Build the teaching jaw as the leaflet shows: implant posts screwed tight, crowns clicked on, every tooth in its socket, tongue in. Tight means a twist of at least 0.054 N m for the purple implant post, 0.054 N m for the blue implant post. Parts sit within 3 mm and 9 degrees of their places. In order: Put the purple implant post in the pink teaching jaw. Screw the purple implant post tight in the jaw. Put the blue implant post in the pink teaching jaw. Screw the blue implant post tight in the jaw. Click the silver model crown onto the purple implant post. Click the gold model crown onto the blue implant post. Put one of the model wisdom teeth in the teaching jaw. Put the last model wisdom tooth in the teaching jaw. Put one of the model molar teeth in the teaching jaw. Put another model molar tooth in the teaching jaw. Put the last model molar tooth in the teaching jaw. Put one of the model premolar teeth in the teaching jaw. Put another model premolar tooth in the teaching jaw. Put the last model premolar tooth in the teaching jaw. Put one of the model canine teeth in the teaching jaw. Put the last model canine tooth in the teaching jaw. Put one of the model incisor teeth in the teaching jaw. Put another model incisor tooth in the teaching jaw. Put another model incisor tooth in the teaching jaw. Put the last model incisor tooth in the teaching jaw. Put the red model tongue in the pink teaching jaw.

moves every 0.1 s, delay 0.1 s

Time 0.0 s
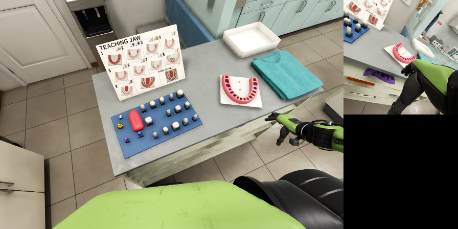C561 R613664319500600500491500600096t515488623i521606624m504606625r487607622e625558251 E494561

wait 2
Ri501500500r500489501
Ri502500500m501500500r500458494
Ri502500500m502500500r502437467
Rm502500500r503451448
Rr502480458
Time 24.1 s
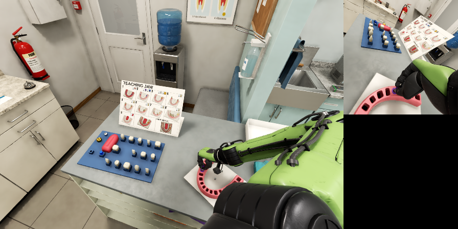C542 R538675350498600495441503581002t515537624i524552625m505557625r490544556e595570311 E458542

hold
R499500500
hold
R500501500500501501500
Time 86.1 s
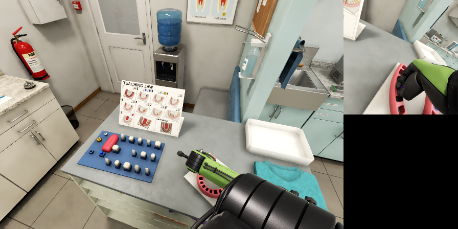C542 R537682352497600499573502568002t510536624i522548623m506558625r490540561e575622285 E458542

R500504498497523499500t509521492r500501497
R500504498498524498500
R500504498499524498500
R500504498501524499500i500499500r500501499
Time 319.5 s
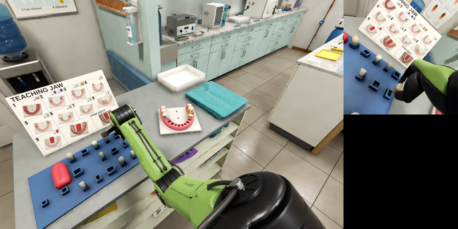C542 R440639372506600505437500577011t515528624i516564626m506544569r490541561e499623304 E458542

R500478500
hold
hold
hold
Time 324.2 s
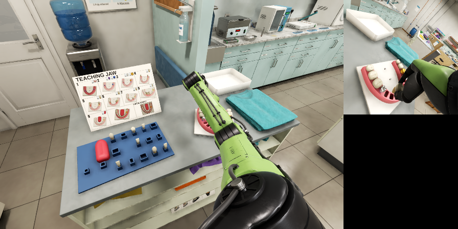C542 R546634405504600492592500540011t515528624i516564626m506544569r490541561e548601331 E458542

R503520501501502501500
R502523500
R501520500
R500512500
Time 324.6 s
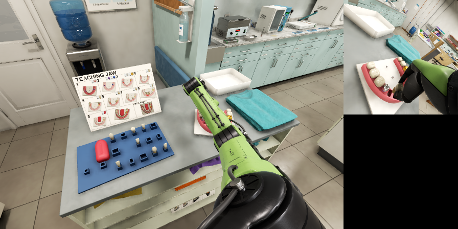C542 R547642405503600493593500538011t515528624i516564626m506544569r490541561e547602330 E458542

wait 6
R500499500
hold
hold
hold
R499502499
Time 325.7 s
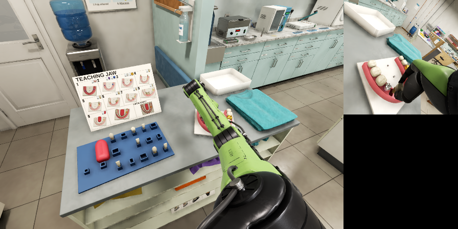C542 R547644406503600493593500538011t515528624i516564626m506544569r490541561e547603329 E458542

R499505499
R499509499501500500500
R500512500
R500513500
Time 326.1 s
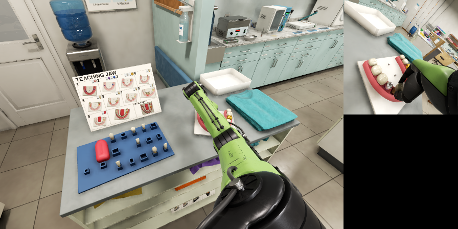C542 R547647405502600494593500538011t515528624i516564626m506544569r490541561e547605328 E458542

R500512500500500501500
R499510500
R499508500
R500504500501500500500
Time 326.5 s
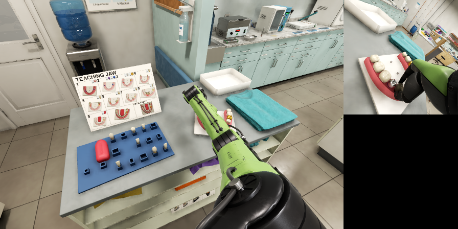C542 R547651405501600494593501538011t515528624i516564626m506544569r490541561e546605328 E458542

R500501500
hold
hold
hold
Rt500502500i500498500
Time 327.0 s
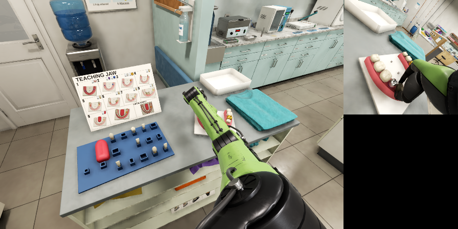C542 R547652406501600495593501538011t515528624i516563626m506544569r490541561e546606328 E458542

Rt500499500i500499500
Rt500498500i500501500
Rt500497500i500503500
Rt500497500i500505500
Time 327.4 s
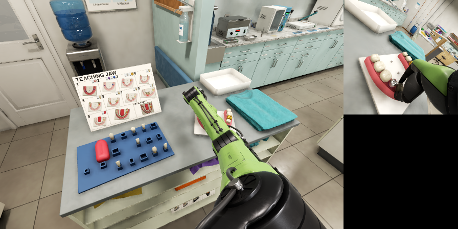C542 R547652406501600495593501538013t515526624i516564626m506544569r490541561e546606328 E458542

Rt500493500i500509500m500500501r500500501
Rt500495500i499508500m500500502r500499503
Rm500500502r500499504
Rm500500502r500500504
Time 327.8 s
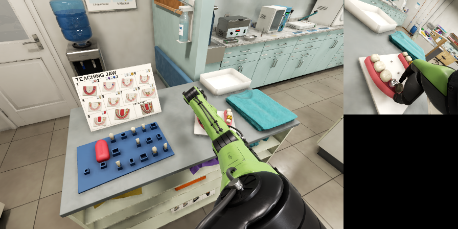C542 R547652406501600495593501538023t515520624i516573626m506544570r490541562e546606327 E458542

Ri500500499m500500502
Rm500500502r500500501
Rm500500502
hold
Rm500500501
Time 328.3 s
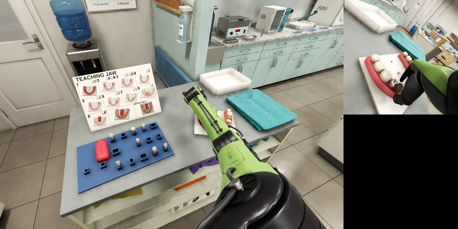C542 R547652406501600495593501538025t515520624i515574625m506544573r490540566e546606327 E458542

Rm500500501
hold
R500495500
R500488500499500500500
R499477500498500499500
R499464500498500499500
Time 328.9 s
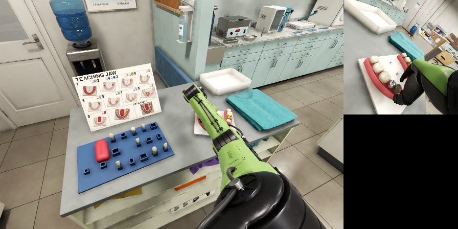C542 R546647406502600493593501538025t515520624i515574625m506544574r490540566e546604329 E458542

R488462501498494500500
R468470501497484502500
R450482499496476503500
R441492498496472504500
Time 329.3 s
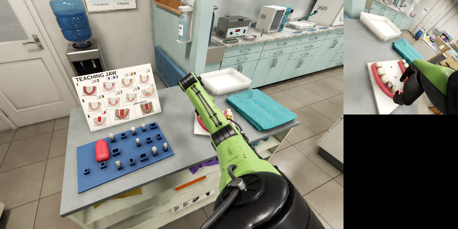C542 R534634406502599490582505556025t515520624i515574625m506544574r490540566e543603331 E458542

R439499497497471504500
R438501496498470504500
R438500495499470503500
R438499494500470503500
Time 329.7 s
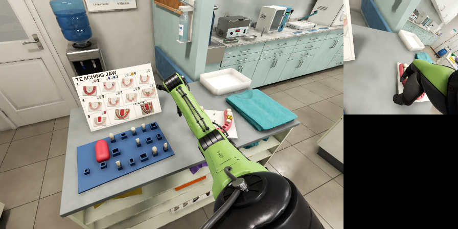C542 R511634404502599487554510583025t515520624i515574625m506544574r490540566e535606329 E458542

R437500492501471503500
R437500491502472503500
R437500490503472503500
R437500489503472502500
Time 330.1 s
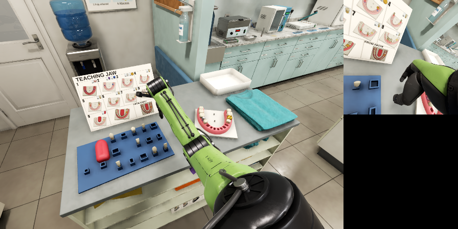C542 R482634400504600491508509599025t515520624i515574625m506544574r490540566e519612325 E458542

R438500488504473502500
R440500487504474502500
R445500486504477501500
R453500487504481501500
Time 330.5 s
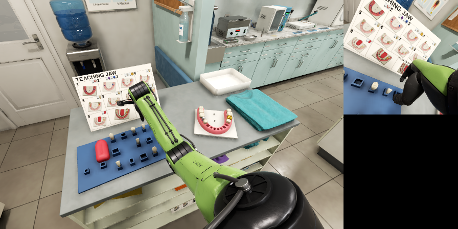C542 R457634395505600498470503595025t515520624i515574625m506544574r490540566e505613320 E458542

R468500491504487501500
R485500496502494501500
hold
hold
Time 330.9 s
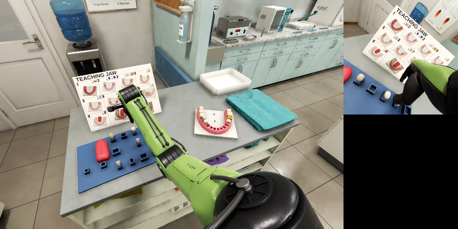C542 R448634393504600502458500591025t515520624i515574625m506544574r490540566e501613318 E458542

R500500499
hold
hold
hold
R500518500
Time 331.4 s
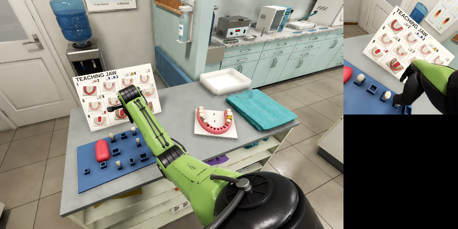C542 R448634393503600502459500591025t515520624i515574625m506544574r490540566e501613318 E458542

R500536499
R500540498
R500534499500500501500
R500526500
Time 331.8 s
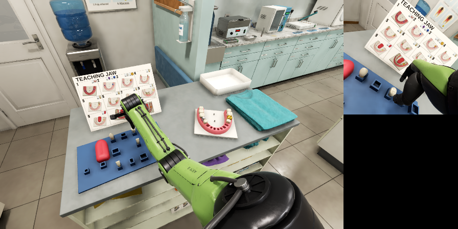C542 R448645393503600501458500591025t515520624i515574625m506544574r490540566e502616315 E458542

R500519500
R500509500
hold
R500500500
